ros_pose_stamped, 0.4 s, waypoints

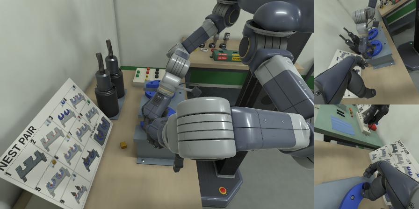R 385 294 171, -1 -1 -100, 64 77 -1, 39, tips 9 16 124, 23 69 125, 6 72 125, -10 40 66, -22 39 60. L 347 478 291, 0 0 -100, -34 94 0, 73, tips 14 -3 124, 24 -90 125, 6 -91 125, -10 -40 66, -21 -39 60. Base. Camera 378 738 656, 2 -77 -64, -100 -5 3
right_pose: {position: {x: 0.3845, y: 0.2941, z: 0.1706}, orientation: {x: -0.340, y: -0.940, z: 0.004, w: 0.002}}
right_gripper: {position: 0.0390}
right_thumb: {thumb_x: 0.0093, thumb_y: 0.0161, thumb_z: 0.1245}
right_index: {index_x: 0.0233, index_y: 0.0686, index_z: 0.1247}
right_middle: {middle_x: 0.0061, middle_y: 0.0716, middle_z: 0.1251}
right_ring: {ring_x: -0.0101, ring_y: 0.0402, ring_z: 0.0659}
right_little: {little_x: -0.0216, little_y: 0.0387, little_z: 0.0598}
left_pose: {position: {x: 0.3466, y: 0.4776, z: 0.2910}, orientation: {x: 0.173, y: -0.985, z: 0.001, w: 0.001}}
left_gripper: {position: 0.0725}
left_thumb: {thumb_x: 0.0144, thumb_y: -0.0031, thumb_z: 0.1244}
left_index: {index_x: 0.0238, index_y: -0.0905, index_z: 0.1254}
left_middle: {middle_x: 0.0063, middle_y: -0.0907, middle_z: 0.1254}
left_ring: {ring_x: -0.0097, ring_y: -0.0404, ring_z: 0.0661}
left_little: {little_x: -0.0210, little_y: -0.0388, little_z: 0.0596}
base: {forward: 0.0000, left: 0.0000, turn_left: 0.000}

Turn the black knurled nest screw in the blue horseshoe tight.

right_pose: {position: {x: 0.3951, y: 0.2591, z: 0.1706}, orientation: {x: -0.341, y: -0.940, z: 0.002, w: 0.000}}
right_gripper: {position: 0.0334}
right_thumb: {thumb_x: 0.0157, thumb_y: 0.0229, thumb_z: 0.1244}
right_index: {index_x: 0.0238, index_y: 0.0707, index_z: 0.1251}
right_ring: {ring_x: -0.0101, ring_y: 0.0403, ring_z: 0.0657}
right_little: {little_x: -0.0211, little_y: 0.0391, little_z: 0.0594}
left_pose: {position: {x: 0.3452, y: 0.4790, z: 0.2908}, orientation: {x: 0.173, y: -0.985, z: 0.001, w: 0.001}}
left_thumb: {thumb_x: 0.0145, thumb_y: -0.0032, thumb_z: 0.1244}
left_index: {index_x: 0.0239, index_y: -0.0911, index_z: 0.1255}
left_middle: {middle_x: 0.0064, middle_y: -0.0905, middle_z: 0.1253}
left_ring: {ring_x: -0.0098, ring_y: -0.0407, ring_z: 0.0660}
left_little: {little_x: -0.0208, little_y: -0.0388, little_z: 0.0596}
base: {forward: -0.0001, left: 0.0004, turn_left: 0.002}
